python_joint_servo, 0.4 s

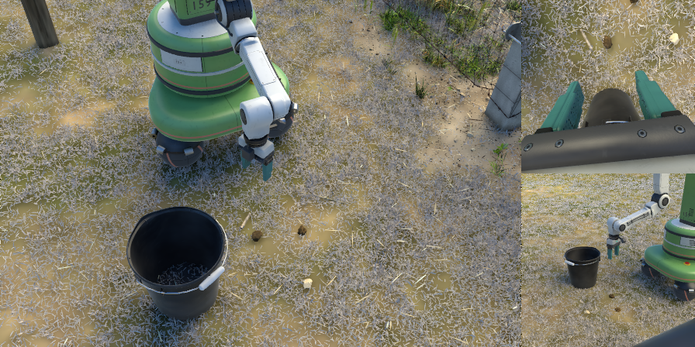R joints -3 -15 4 88 1 -73 64, 574 -74 348, 0 0 -100, 91 43 0, 70. Torso joints 273. Camera 1576 -503 1534, -61 27 -74, 41 91 -1
arm.servo_j([-0.052, -0.260, 0.063, 1.530, 0.020, -1.269, 1.117])
arm.gripper.move(0.070)
torso.move(0.273)

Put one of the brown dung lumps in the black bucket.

arm.servo_j([-0.050, -0.260, 0.062, 1.528, 0.020, -1.267, 1.116])
torso.move(0.233)
